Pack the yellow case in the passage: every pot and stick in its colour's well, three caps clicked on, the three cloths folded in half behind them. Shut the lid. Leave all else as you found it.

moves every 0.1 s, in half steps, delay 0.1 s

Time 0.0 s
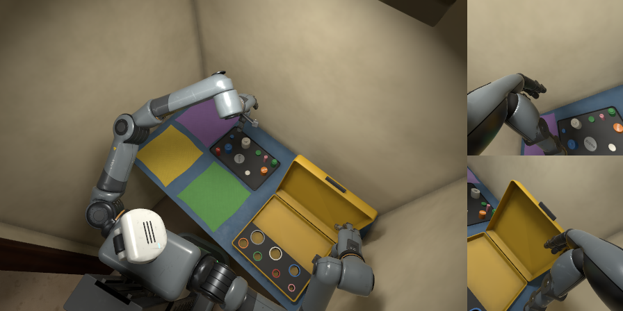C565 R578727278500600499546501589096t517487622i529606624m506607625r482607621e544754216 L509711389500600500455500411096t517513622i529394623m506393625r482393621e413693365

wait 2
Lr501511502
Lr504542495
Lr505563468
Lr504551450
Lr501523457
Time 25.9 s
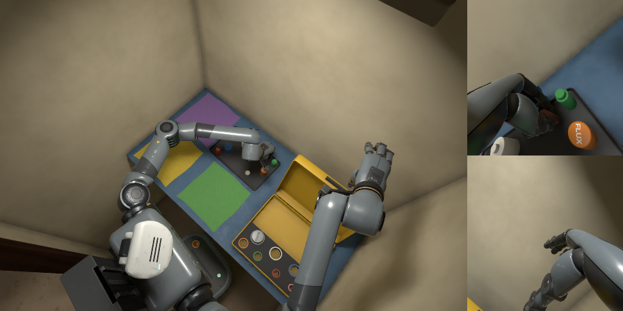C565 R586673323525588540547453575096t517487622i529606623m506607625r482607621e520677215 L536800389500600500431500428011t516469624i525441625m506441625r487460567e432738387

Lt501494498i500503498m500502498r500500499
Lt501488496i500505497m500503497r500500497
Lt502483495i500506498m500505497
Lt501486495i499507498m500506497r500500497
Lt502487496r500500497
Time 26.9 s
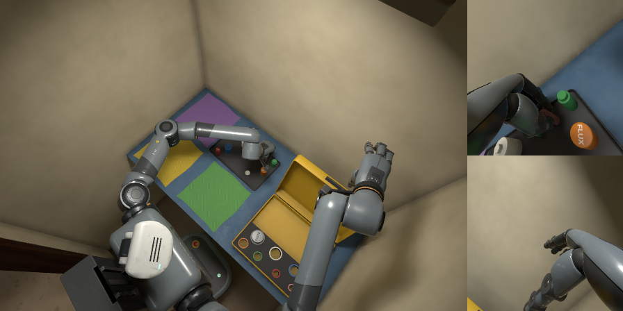C565 R587673323525588540547453575096t517487622i529606623m506607625r482607621e520677215 L536798389500600500431500428008t517466623i524442625m506442625r487460560e431737387

L495434482
L490442462500506500500r500499498
L486466440500518500500
L481486422499524502500
L480496413499524502500r500498499
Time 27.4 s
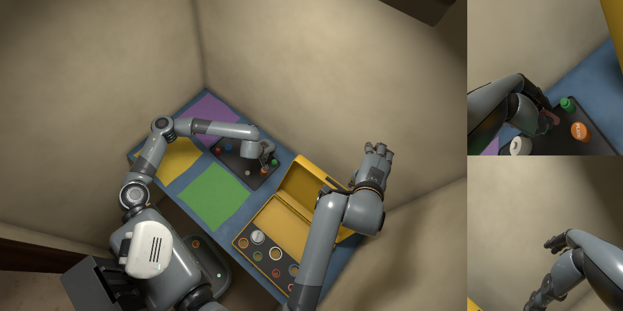C565 R586673323525588540547453575096t517487622i529606623m506607625r482607621e520677215 L534784379500600500425500434008t517467623i524442625m506442625r487459557e429731388

L477500411500524500500
L477500411500524500500
L477500408499524502500
L477500408499524502500
L479500412500524500500
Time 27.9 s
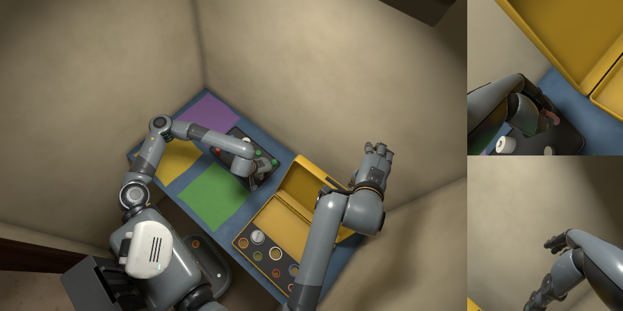C565 R586673323525588540547453575096t517487622i529606623m506607625r482607621e520677215 L528784355500600500412500452008t517467623i524442625m506442625r486457556e429731388

L480498411500524500500
L483498408499524502500
L487500409499522502500
L491502407499524502500
L497500407498526499500
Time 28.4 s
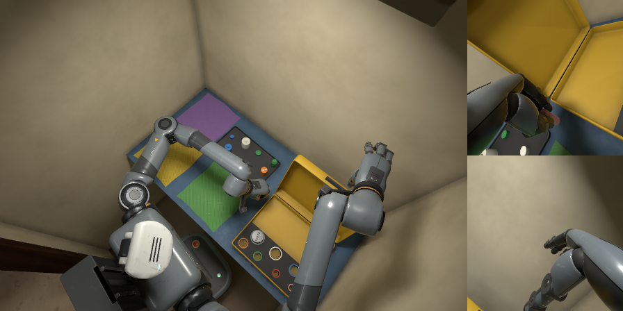C565 R586673323525588540547453575096t517487622i529606623m506607625r482607621e520677215 L524784333500600500405500470008t517467623i524442625m506442625r486457556e434731386

L502498406498524499500
L510498407500522500500
L515500407500520500500
L520500411500518500500e564516458
L524500412500516500500e562514456
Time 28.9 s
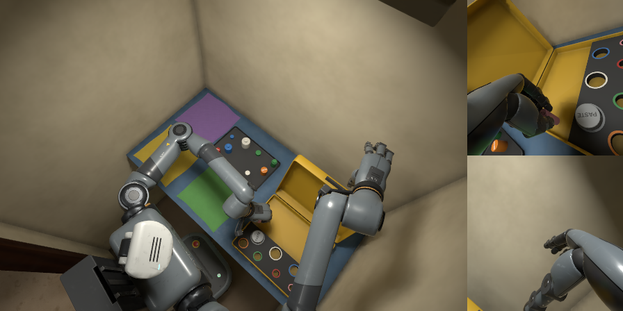C565 R586673323525588540547453575096t517487622i529606623m506607625r482607621e520677215 L525784308500600500400500491008t517467623i524442625m506442625r486457556e449733379

L528498413498516499500
L534500413498516499500
L540498415498516499500
L541500417500516500500
L543500418500516500500
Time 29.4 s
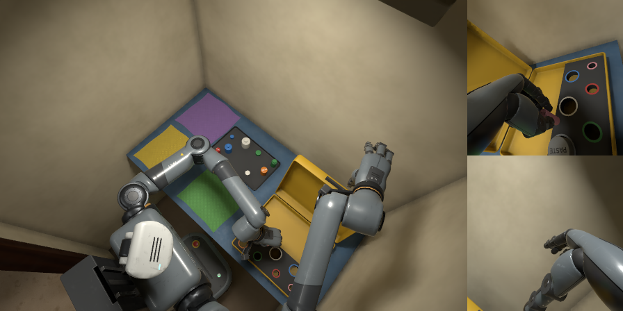C565 R586673323525588540547453575096t517487622i529606623m506607625r482607621e520678215 L535784283500600500400500508008t517467623i524442625m506442625r486457556e468734361

L543500421498516499500e542508433
L545500422498516499500e537508434
L546498421498516499500e536504425
L546500421500516497500e532502424
L544502419498516499500e528492423
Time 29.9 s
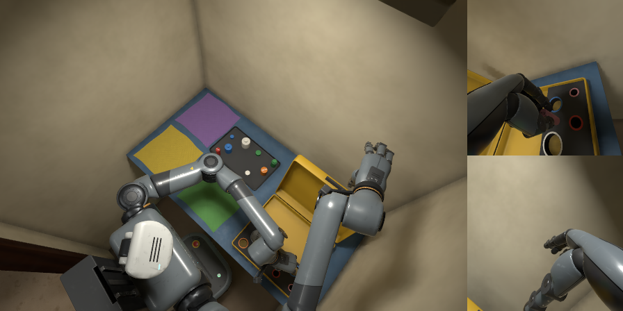C565 R586673323525588540547453575096t517487622i529606623m506607625r482607621e520677215 L547784261499600500403499522008t517467623i524442625m506442625r486457556e479735342

L542504425498516499500e522478426
L533514441500512497500e515474441
L522530463500506497500e509484457
L512534484498502499500e503494479
L505528497e501492493
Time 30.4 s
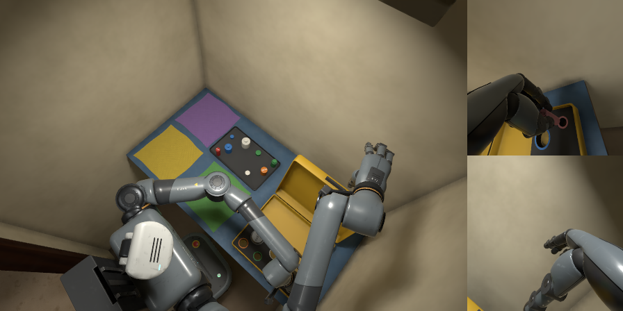C565 R587673322525588540547453575096t517487622i529606623m506607625r482607621e520677215 L555788245499600501405499532008t517467623i524442625m506442625r486457556e483731327

R499500502 L502518501
hold
hold
hold
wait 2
L499500502
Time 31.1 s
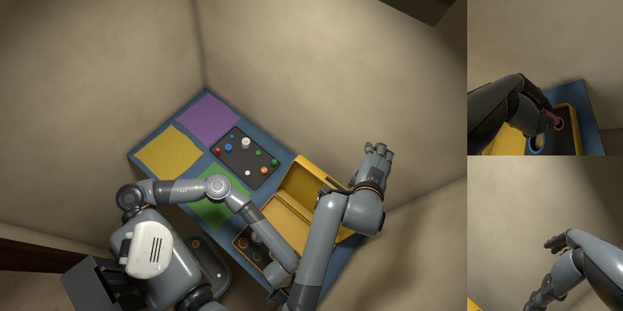C565 R586673323525588540547453575096t517487622i529606623m506607625r482607621e520678215 L555792245500600500405500532008t517467623i524442625m506442625r486457556e483730326

hold
L499500502
Lt500488497i499508497
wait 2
L499500502500500497500
L499502502e500484503
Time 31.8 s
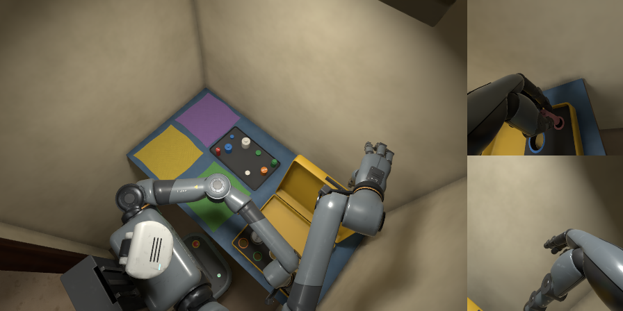C565 R586673323525588540547453575096t517487622i529606623m506607625r482607621e520678215 L555792245500600500405500532008t516467624i524443625m506442625r486457556e483730327

L499504502498500496500e500480503
L496506502500500494500e500480503
L496508502499500492500e498482506
L496506502498500493500e499482504
L497506503498500496500e500482500
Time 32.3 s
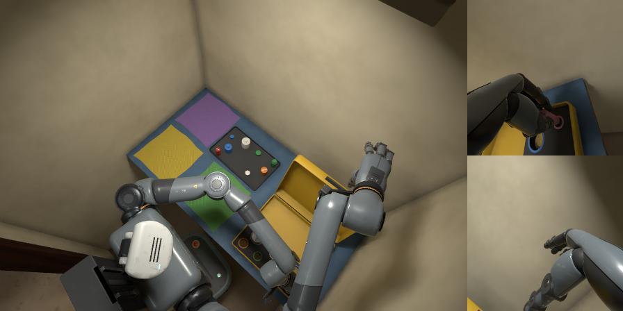C565 R586673323525588540547453575096t517487622i529606623m506607625r482607621e520677215 L555793246506600499406506532008t516467624i524443625m506442625r486457556e483725328

L499502502500500497500
hold
L498500499t502487496
hold
hold
